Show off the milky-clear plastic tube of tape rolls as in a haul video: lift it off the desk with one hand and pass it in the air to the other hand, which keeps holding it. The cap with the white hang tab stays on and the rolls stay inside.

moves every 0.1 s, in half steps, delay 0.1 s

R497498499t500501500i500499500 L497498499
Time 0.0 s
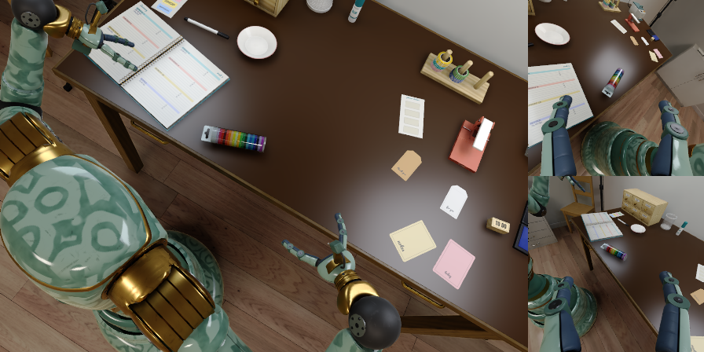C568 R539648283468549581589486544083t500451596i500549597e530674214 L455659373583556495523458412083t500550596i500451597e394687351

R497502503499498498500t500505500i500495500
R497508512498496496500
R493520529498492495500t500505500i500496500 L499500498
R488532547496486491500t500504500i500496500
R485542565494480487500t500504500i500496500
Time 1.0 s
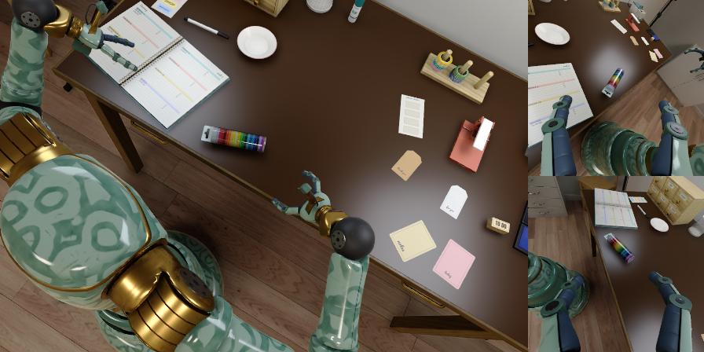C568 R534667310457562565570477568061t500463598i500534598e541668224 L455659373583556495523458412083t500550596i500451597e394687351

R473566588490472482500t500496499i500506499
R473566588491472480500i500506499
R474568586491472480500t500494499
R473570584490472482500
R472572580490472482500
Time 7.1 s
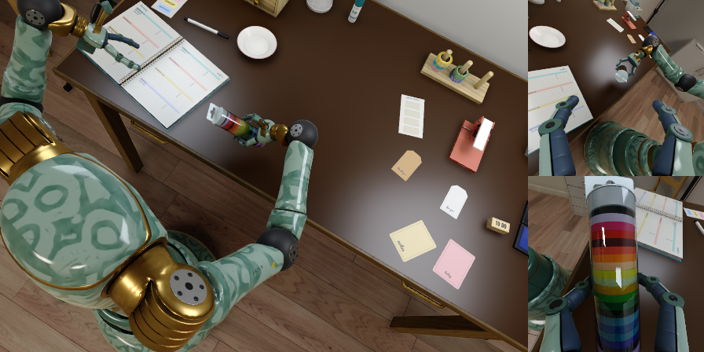C568 R512702358423553535531483594037t500476596i500523597e529685281 L458658372582557492518461410074t500543597i500458597e394686354

R498462496508504538500 L548484486516524502500t500493501i500512501
R498462495508502538500 L556482482518528501500t500499500i500500499
R498462495509502540500 L561482480519532503500t500493501i500513501
R496462495509504540500 L565482478519534503500t500503499i500495499e553466547
R495462493510504537500 L565482478520534502500e569474542
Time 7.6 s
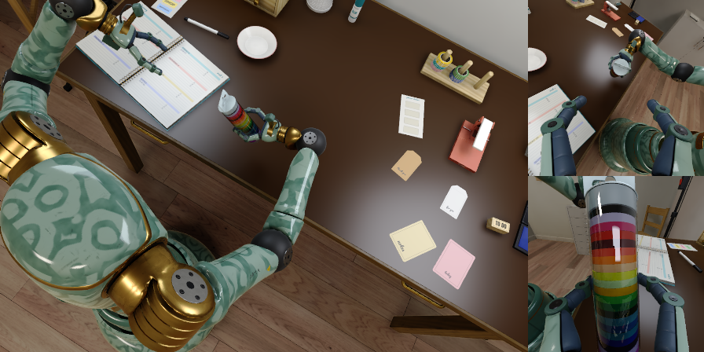C568 R512691357411520540539489592037t500476596i500523596e526688281 L471654369578560481496475403061t500537597i500465597e400677364

R495462493510504537500 L567486478520534502500t500504499
R495462493512504538500 L565490478519532503500
R492462492512504538500 L560492478519530503500
R492462491512504536500 L552496479516526502500
R490462491513504536500 L544500481513522501500
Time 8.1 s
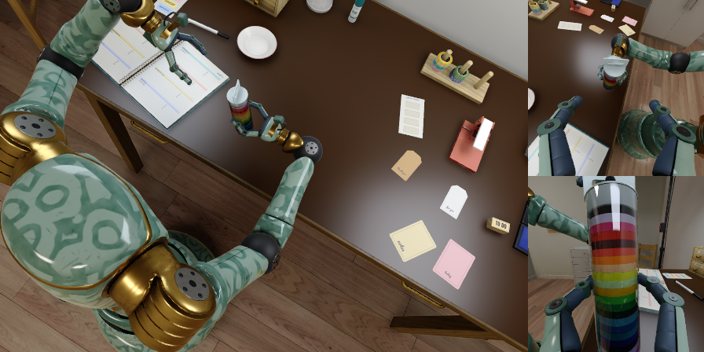C568 R510681356412483544545495589037t500476596i500523596e521693280 L489652364568567470467492406067t500540596i500461597e419671373

R490466491513504534500 L535504485512518502500
R489472490510502528500 L527504486509514500500
R490480491509502520500 L518504490504510500500
R493488494506502513500 L508502494503506501500
R497492497
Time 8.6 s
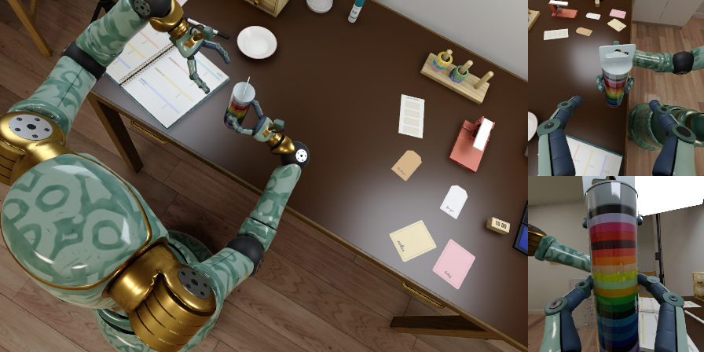C568 R508673355421457543548500588036t500476596i500523596e513698280 L497652360563570466453499411067t500539596i500461597e429669374

R498496496
L500498496
hold
L501500497
L507504495
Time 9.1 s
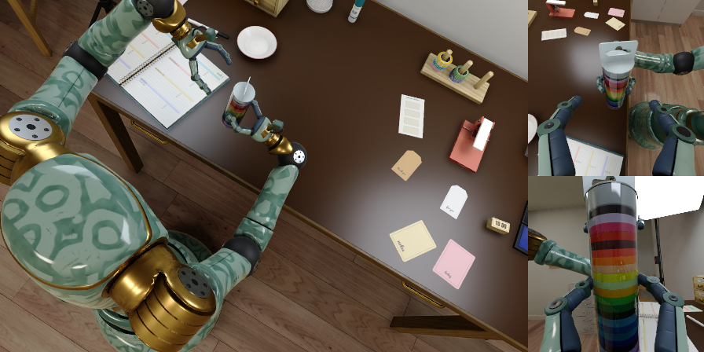C568 R508672354423453543549500587036t500476596i500523596e512699280 L498653360562571466452500412068t500539596i500461597e429669374

L515510489t500497500i500502500
L528522479t500496500i500504500
L540534472498500501500t500496500i500504500
L543536473
L536532478t500498500i500504500
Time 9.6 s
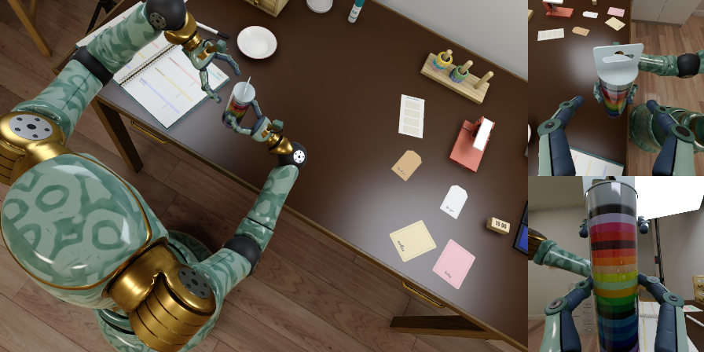C568 R508672354423454543549500587036t500476596i500523596e512699280 L504658356562571465452499412061t500536596i500464597e433672372

L521522484t500498500
L511512491t500498500
Lt500500501i500504500
Lt500499500i500504500
Li500504500
